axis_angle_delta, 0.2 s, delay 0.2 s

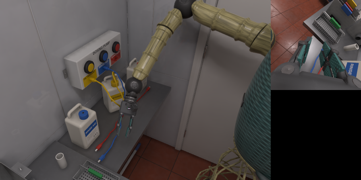R 636 164 146, -12 70 -71, 89 40 24, 34. Camera 292 674 898, 37 -69 -63, -88 -48 0

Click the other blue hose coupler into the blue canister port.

position: 5.3 5.9 -5.7; rotation: 0.29 0.47 -0.84 28.8
